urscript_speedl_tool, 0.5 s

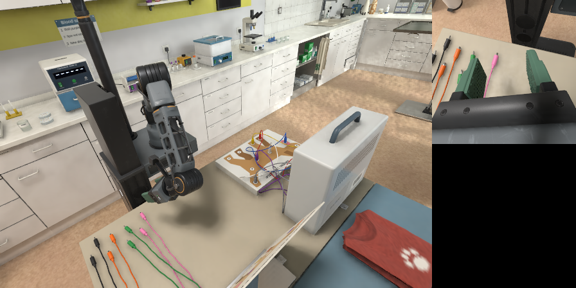R -266 564 532, -76 54 37, 43 0 90, 60. Base. Camera 699, -5 58 81, 100 8 0

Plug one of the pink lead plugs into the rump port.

speedl(in_tool([-0.019, -0.079, 0.119, -0.48, 0.00, 0.31]), a=5)
rq_move(92)
set_base([0.000, 0.000, 0.000])
